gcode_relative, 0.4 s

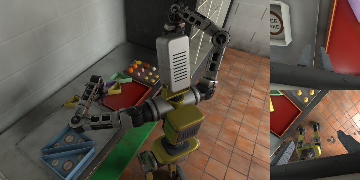R 363 -176 432, 0 0 -100, 0 -100 0, 110. L 375 335 84, 0 0 -100, 40 -92 0, 22. Base. Camera -485 455 1031, 65 -28 -70, -41 -91 -1

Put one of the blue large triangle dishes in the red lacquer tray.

T2 G91 G1 X-56.9 Y78.7 Z-0.1 A0.3 B0.1 C15.5 S21.6
